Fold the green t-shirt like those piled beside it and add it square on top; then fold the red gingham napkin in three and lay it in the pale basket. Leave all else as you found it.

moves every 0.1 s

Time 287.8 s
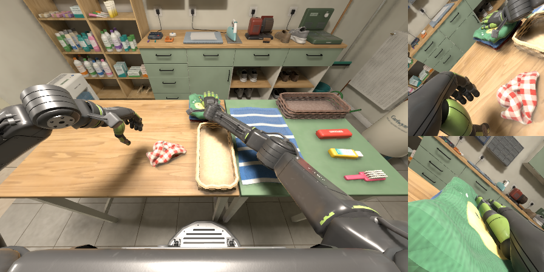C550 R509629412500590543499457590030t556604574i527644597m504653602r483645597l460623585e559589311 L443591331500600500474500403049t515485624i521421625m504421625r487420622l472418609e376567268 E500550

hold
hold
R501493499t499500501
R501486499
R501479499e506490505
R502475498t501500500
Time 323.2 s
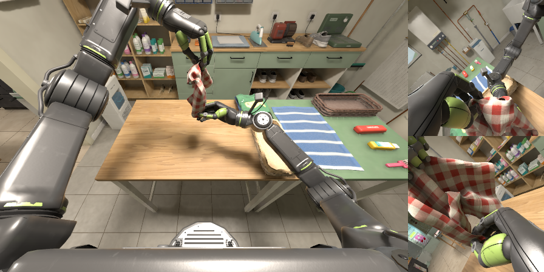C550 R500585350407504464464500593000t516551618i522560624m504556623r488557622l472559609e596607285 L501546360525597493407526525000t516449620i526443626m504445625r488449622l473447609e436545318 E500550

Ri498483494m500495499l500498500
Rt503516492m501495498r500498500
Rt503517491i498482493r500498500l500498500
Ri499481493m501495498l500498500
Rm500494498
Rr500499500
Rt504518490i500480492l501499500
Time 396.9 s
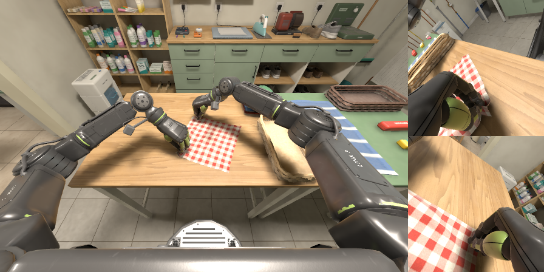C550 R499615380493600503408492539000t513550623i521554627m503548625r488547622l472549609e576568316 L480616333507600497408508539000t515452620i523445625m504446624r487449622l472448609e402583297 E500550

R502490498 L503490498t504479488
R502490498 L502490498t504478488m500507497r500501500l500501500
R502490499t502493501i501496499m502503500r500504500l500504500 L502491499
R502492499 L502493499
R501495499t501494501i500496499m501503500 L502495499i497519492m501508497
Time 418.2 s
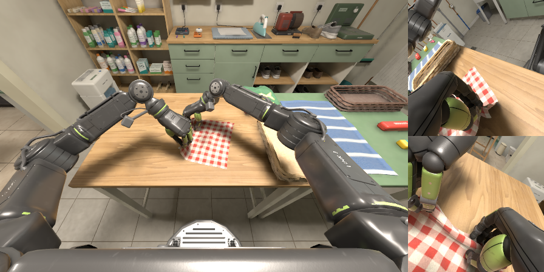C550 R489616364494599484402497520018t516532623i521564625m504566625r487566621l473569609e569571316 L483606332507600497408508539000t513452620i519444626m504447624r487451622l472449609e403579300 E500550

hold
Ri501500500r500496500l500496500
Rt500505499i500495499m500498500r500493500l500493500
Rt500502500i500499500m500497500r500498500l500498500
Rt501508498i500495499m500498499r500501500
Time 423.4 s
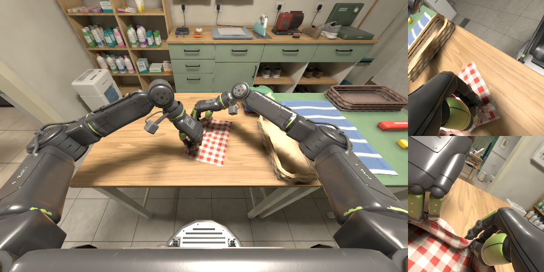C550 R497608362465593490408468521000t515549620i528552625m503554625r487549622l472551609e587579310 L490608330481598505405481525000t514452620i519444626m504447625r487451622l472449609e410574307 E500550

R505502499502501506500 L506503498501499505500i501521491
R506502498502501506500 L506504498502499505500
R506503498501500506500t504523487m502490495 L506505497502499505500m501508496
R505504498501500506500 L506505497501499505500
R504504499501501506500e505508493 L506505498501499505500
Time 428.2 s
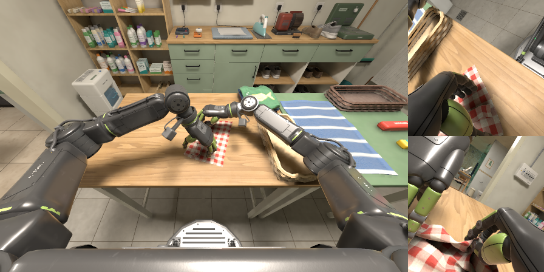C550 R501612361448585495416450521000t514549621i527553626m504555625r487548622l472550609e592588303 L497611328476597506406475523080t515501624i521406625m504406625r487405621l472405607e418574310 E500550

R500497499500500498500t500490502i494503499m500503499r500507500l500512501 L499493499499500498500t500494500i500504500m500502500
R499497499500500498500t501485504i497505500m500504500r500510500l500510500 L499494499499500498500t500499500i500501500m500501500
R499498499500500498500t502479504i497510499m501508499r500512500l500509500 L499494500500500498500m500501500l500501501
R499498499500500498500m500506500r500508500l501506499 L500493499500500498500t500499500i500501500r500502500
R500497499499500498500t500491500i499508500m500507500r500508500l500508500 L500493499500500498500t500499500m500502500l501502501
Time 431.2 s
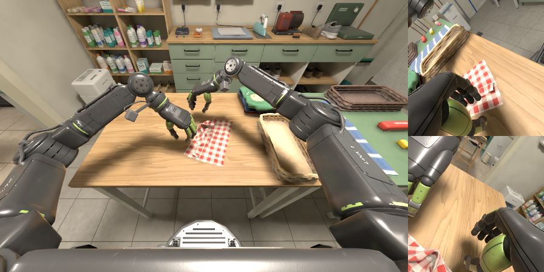C550 R497598376484599495404486524036t515521624i521573625m504572625r487573621l472574609e575563317 L483603338500600500403500525032t515475624i521429625m504427625r488427621l472425609e404576302 E500550

Li500498500
hold
hold
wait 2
R502500498500501499500t500501500i500499500m500499500r500499500l500499500 L503500499500499500500t500498500i500501500r500501500l500501500
R504501498 L505501498t501492499i500504500m500502500
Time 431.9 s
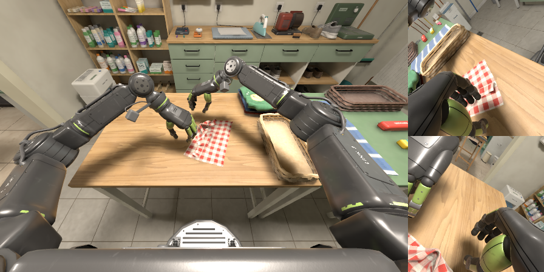C550 R498598375485599495404487524035t515522624i521572625m504572625r487572621l472574609e575563317 L484603337500600500403500524034t515477624i521428625m504427625r488427621l472425609e404576302 E500550

R506503498501500499500 L509503496500499499500t500497500i500502500m500501500
R507505498501500498500 L512505494t500492498i500505499m500503499
R507505498500500498500 L513506494500499499500t499504501i500498500m500500501e503502501
R508505498500500498500 L513505494499498499500
R508506498500500498500 L512505494499498498500m500499501
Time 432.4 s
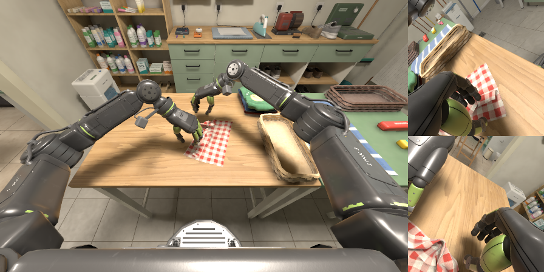C550 R501601375488599496404489524034t515522624i521572625m504571625r487572621l472574609e578564316 L489606335502600500402502522031t515475624i521430625m504429626r488428621l472426609e406577303 E500550

R508506497501500498500 L512506494
R507505497501500498500 L512505495500499499500
R507504498500500498500 L512505494500499499500
R506503499 L510504495500499499500
R504502499501500499500 L506502497
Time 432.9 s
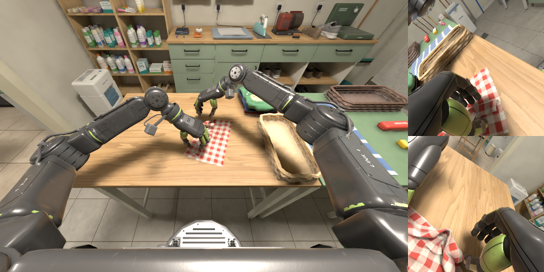C550 R505605374491600496403493524034t515522624i521572625m504571625r487572621l472574609e580565315 L496610333504600499402504519033t515477624i521429625m504429626r488428621l472426609e408580303 E500550

hold
L501499499
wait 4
R500500498 L500500499
R501502498500500499500 L500501499
R501504498500499498500 L500504498
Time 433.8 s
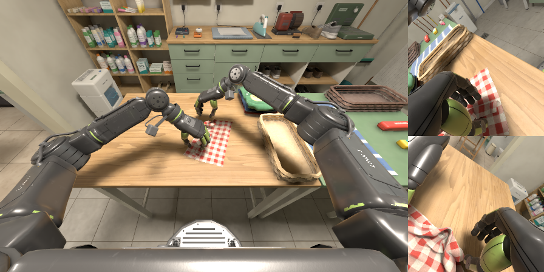C550 R505606374493600497403494524034t515522624i521572625m504571625r487572621l472574609e580565315 L496610332504600499402504519033t515477624i521429625m504429626r488428621l472426609e409581303 E500550

R501505497500499497500 L501505498
R501506496499499497500 L501505498
R502507497499499497500 L501506498
R502507497500499497500 L501506498
R501506497500499497500 L501506498
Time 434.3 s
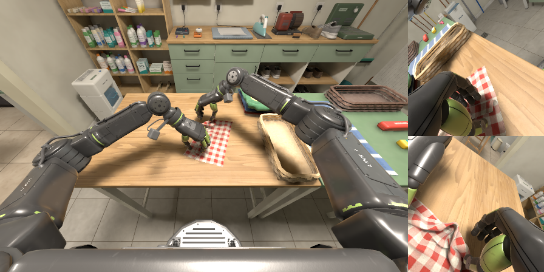C550 R506610373498600496402499522034t515522624i521572625m504571625r487572621l472574609e579566315 L496614332504600499402504519033t515477624i521429625m504429626r488428621l472426609e409583302 E500550

R501506497500499497500 L501505498
R501506497500499497500 L501505498
R501505497 L501504499
R501503498500500499500r500498500l500498500 L500502499t500499500m500501499r500502500l501502500
Rt500507499i500498500m500498500r500495500l500495500 L500500499t501494499i500502500m500503499
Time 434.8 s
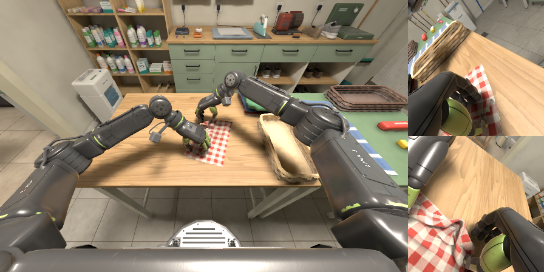C550 R507613372502600496402503521034t515522624i521572625m504571625r487571621l472573609e579566316 L497617331504600499402504519033t515477624i521429625m504429626r488428621l472426609e409584302 E500550

R501499499t500504500i500497500m500496500r500497500l500497500 Lt500497500i500504500m500504500r500504500l500504500
Ri500496500 Lt501491498i500504499m500503499r500505500l500505500
R501499498t501506499r500497500l501497500 L501499499t500499500i500504500m500503500
R502499498t500501500i500497500m500498500r500498500l501498500 L501499499501500501500t501493498i500504499m500502499r500505500l500505500
Rt500506499r500496500l500496500 Lt500500501i500502501m500503501r500502500l500502500
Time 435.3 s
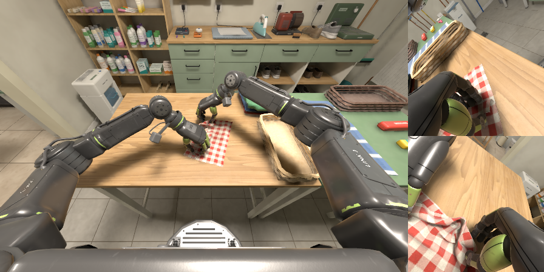C550 R507613372503600496402503521023t516530624i521567625m504567625r487566621l473568609e579566315 L497617331504600499402504519020t515470623i521435625m504434625r488435621l472433609e409584302 E500550

Rt501516495i500492498m500495498r500496500l500497500 Lt500497500i500501500m500501500r500503500l500503500
R501499499t503528489i499486496m501491497l500497500 Lt501488497i500506499m500503499r500503500l500503500
Rt503527488i499485495m501491497r500497500l500497500 Lt500499500i500502500m500501500r500504500l500504500
R502499499t502517492i500489496m500493498r500497500l500497500 L501499499t500492497i500506498m500504499r500503500l500503500
Rt502515493i500488496m500496499r500497500l500497500 Lt499505502i500501501m500503501r500501500l500501500
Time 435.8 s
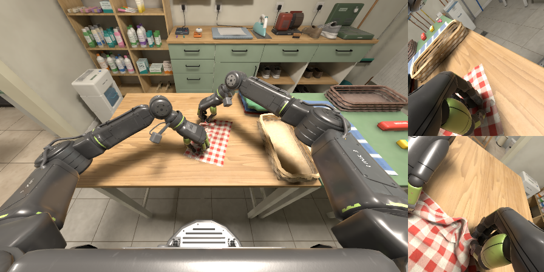C550 R508613372502600496402503521000t516547618i520560623m505558622r487562621l472564609e579566315 L497617331503600500402503519010t516463622i521438625m504436625r488439621l472437610e409584302 E500550

R501498498t502515492i500486495m500496499r500497500l500497500 L501499499500500501500t500501501i500500501m500499500r500501500l500501500
R501498498t502516492i499485495m500495499r500497500l500497500 Lt501492498i500504499m500502499r500502500l500502500
Rl500497500 Lt500500501i500504500m500504500r500503500l500503500
R501499499t502517492i499484495m500495499r500498500 Lt499501502m500503501
R501499499t502518491i499483494m501495499r500498500l500498500 Lt499503502i500501501m500503501r500505500l500506500
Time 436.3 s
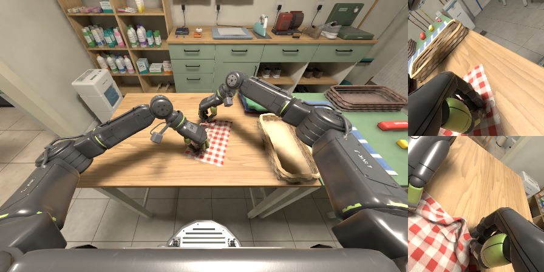C550 R508613372502600496402503521000t517548619i521560625m504555623r487557621l472559609e580566315 L497617331502600500402502519005t516462624i521443625m504441625r488443622l472441609e409584302 E500550

R501499499t502519490m501494498r500497500l500498500 Lt499498501i500504500m500504500r500505500l500506500
R501499499t502520490i499482493m500494498l500497500 L501499499500500501500t500496500i500504500m500505500r500505500l501506500
Rr500498500 Lt500496500i500505500m500505500r500505500l501506500
Rt502520489i499481493m500493497 Lt500495500i500504500m500505500r500505500
Rr500498500l500499500 L500499499t500495500i500505499m500505500r500504500
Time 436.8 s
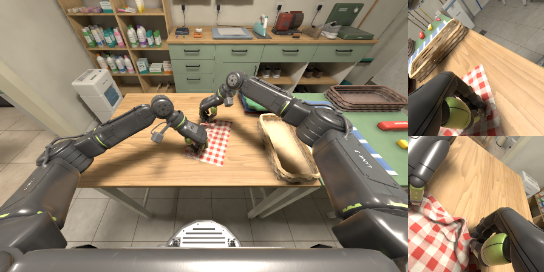C550 R509613372502600496402503521000t517549620i521561625m504554624r487554622l472555609e580566315 L497617331501600499402502519000t515459625i521448626m504448625r488450622l473450610e410583302 E500550

Rt502520488i499480492 Lt500494500i500506499m500505500
Rm501494497 Lt501493498i500504499m500501499
Rt502521488i499480492l501499500 Lt502481492i499511496m500505497
Lt504466484i497520491m501510495
Lt505463481i497523489m501512495
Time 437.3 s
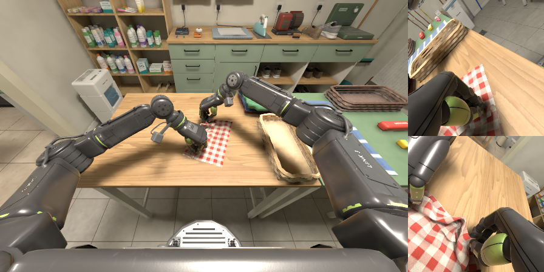C550 R509613372502600496402503521000t517549620i522560626m504553623r487552622l473554609e580566315 L497617331501600499402502519000t514454624i522449626m504451625r488453622l473451610e410583302 E500550

hold
hold
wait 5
R500498499 L500498499
R500496500 L500497499
R498493501 L500494499
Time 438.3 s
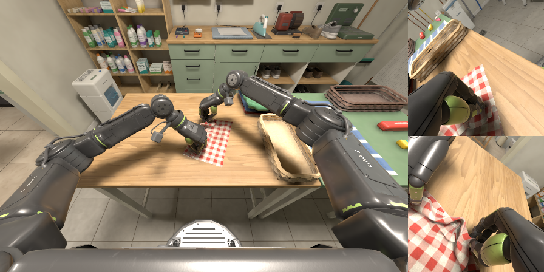C550 R508612372502600496402503521000t517549620i522560626m504553623r487552622l473554609e580566315 L497616331501600499402502519000t514452624i522449626m505451626r488453622l473451610e410583302 E500550

R497492501501500501500 L499493499
R497491501 L499492499
R498491502500500501500 L499492498
R497491502500500501500 L499493498
R497491502 L499493499
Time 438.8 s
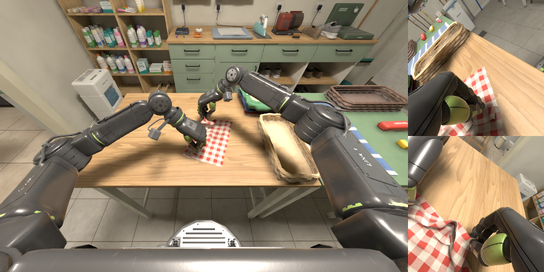C550 R507608373501600496402502521000t517549620i522560626m504553623r487552622l473554609e578565316 L496613331501600500402502520000t514452624i522449626m505451626r488453622l473451610e409582303 E500550

R497491502501500501500 L500493499t501505500i499501499m499499499r500496500l500496500
R497492501 L500493499t500506500i500501500m499498500
R498494500500500501500 L500494499i500501500m499498500r500497500
R499495500 L500496499t500498498i500503499m499499500
L500498499t500498499
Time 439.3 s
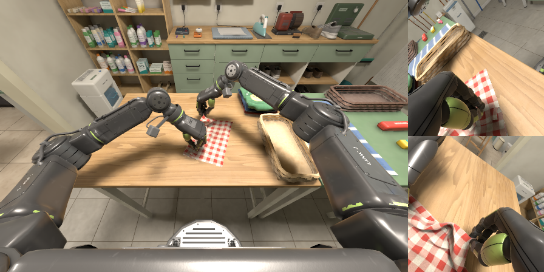C550 R505605375499600497402500521000t517549620i522560626m504553623r487552622l473554609e577563316 L496610331501600499402502519000t513457623i522450626m503449626r488449622l473447610e409581303 E500550

L500498499t501497499m500501500
hold
L500499499t501497499
Li501499500
hold
Lt501497499m501501499
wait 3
R500497500 L500499500i501498501
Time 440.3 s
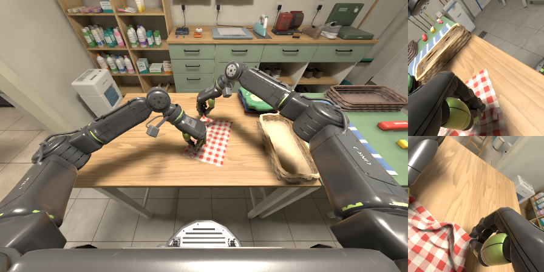C550 R505605375500600496402500521000t517549620i522560626m504553623r487552622l473554609e577563316 L496610331501600499402502519000t513458624i522451625m504450625r488449622l473447610e409580303 E500550

R500496500 Lt500498499i501496501m500500499r500499500l500499500
R500495501 L499498500t500500499i501493502m500499500l500498500
R501494501 L499498501t500510500i500489501m500493500r500492500l500495500
R500493501 L499498501i500491500m500492501r500495500l500495500
R500493501 L499498501t500512501i499491499m500489500r500489500l499490500
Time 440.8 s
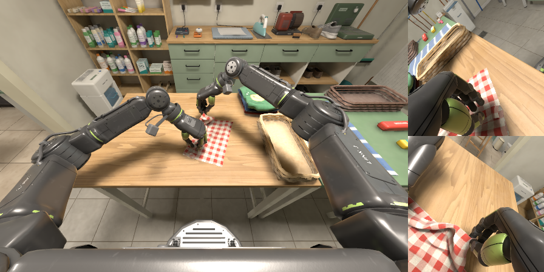C550 R505603376500600496402500521000t517549620i522560626m504553623r487552622l473554609e576562317 L496610332502600499402502520009t514466623i523441626m504443626r488443622l473442610e409580303 E500550

R500493501 L499498501t500504501i499496499m500495500r500495500l500495500
R500494502 L499498501t501507501i499493500m500492500r500491500l500491500
R500494502 L499498501t501502500i499498500m500497500r500497500l500497500
R501494501e498493501 L499498501t501506500i500493500m500493500r500493500l500492500
R501494501 L499498501t501501500i499499499m500498500r500498500l500498500
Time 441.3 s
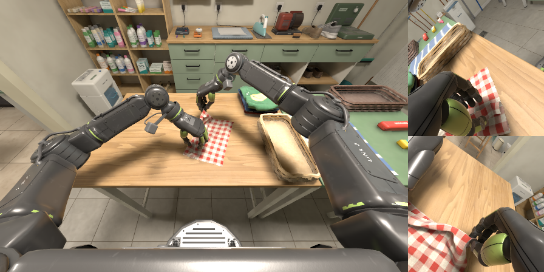C550 R505599377499600496402500521000t517549620i522560626m504553623r487552622l473554609e575559317 L495609333501600499402502520026t515474624i522432626m504433625r488432622l472431610e409580304 E500550

R501493501 L500498501t501507501i500493500m500492500r500493500l500492499
R500494501 L500498501t500506500
R500495501
R500496500 L499499500t500502500m500499500r500498500l500498500
hold
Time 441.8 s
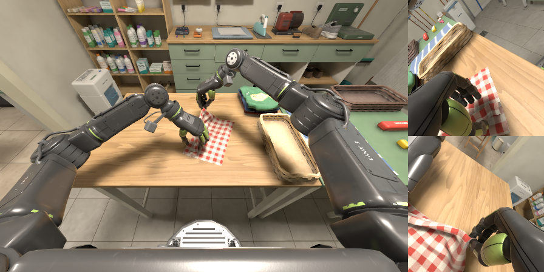C550 R505597378499600496402500521000t517549620i522560626m504553623r487552622l473554609e573558318 L494609334501600499402502519038t515480624i521427626m504427625r488426622l472424609e409579304 E500550

R501498499
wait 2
R500499499 L501499499
L501500499
L501501499
L502503500
L502504501t500498500i500502500r500502500l500502500
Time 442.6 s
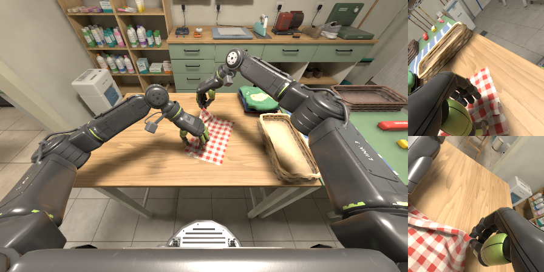C550 R505597378499600496402500521000t517549620i522560626m504553623r487552622l473554609e573558318 L495609334501600499402502519038t515480625i521427626m504427625r488426622l472424609e409580304 E500550

L502505501m500502500
L503506500
L503506500
L502506501501501500500
L502506501
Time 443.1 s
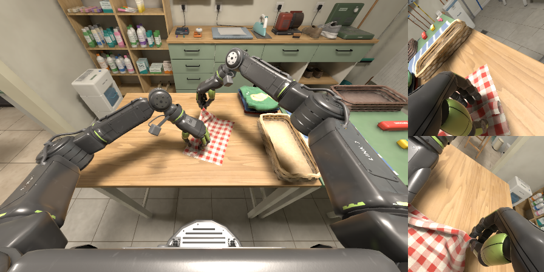C550 R505597378499600496402500521000t517549620i522560626m504553623r487552622l473554609e573558318 L496613335502600500402502520034t515478625i521429626m504429625r488428622l472426609e411582304 E500550

L502506501
L502505500500500501500
L502505500
L502504500
L502502500t500499500i500502500r500502500l500502500
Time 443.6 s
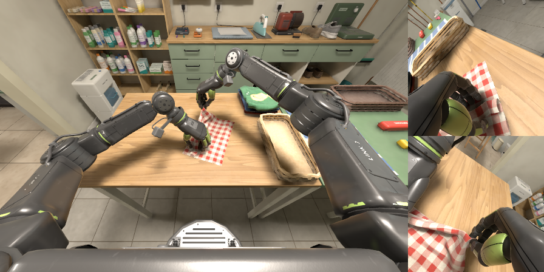C550 R505597378499600496402500521000t517549620i522560626m504553623r487552622l473554609e573558318 L497617336501600500402501520034t515478625i521429626m504429625r488428622l472426609e412583304 E500550

Lt500494499i500505499m500502500
Lt500496500i500503500m500504500r500503500l500504500
Lt501490498i499506499m500503499r500507500l501507500
Lt500498500i500502500m500504500r500504500l501504500
L501499499t500493498i500505499m500503499r500506500l500506500
